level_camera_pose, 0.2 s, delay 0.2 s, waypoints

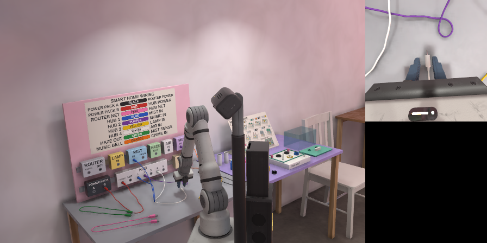R -60 891 1937, -16 87 46, 93 -2 36, 26. Base. Camera 1691, -1 25 97, 100 6 0
R485723734484587546593498536026 B500500500

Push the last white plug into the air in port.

R485724735486591538593499536026 B501500500
